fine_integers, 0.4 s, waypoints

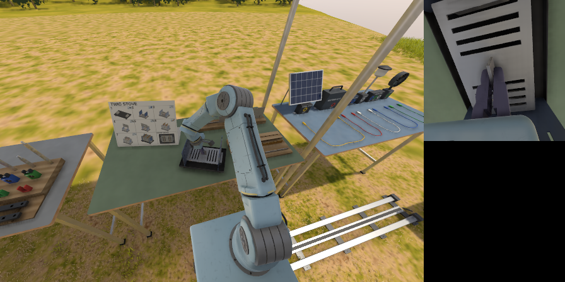R 554 80 83, -13 -29 -95, -91 41 0, 4. Base. Camera 18 164 742, 67 -18 -72, -26 -97 0
55408,7955,8297,15591,-24017,2544,361,0,0,0

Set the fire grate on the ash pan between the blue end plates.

55394,7923,7835,15592,-24013,2564,0,1,0,0
